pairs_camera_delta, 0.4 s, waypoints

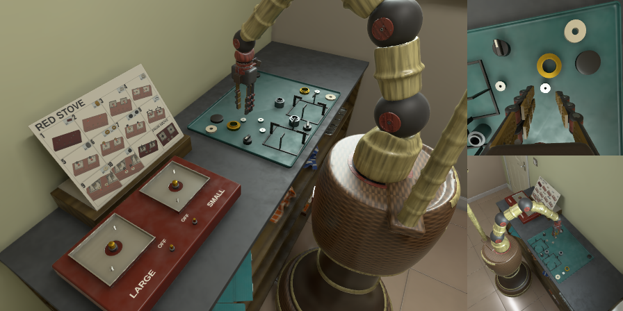R 42 -207 1311, 1 75 66, -78 -41 48, 40. Base. Camera 816, -2 -74 -67

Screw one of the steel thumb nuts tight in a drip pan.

position x=-1 y=+41 z=+35 rotation rx=+0.6 ry=-0.8 rz=-1.1 | base forward=+0 left=+0 turn_left=+0.0
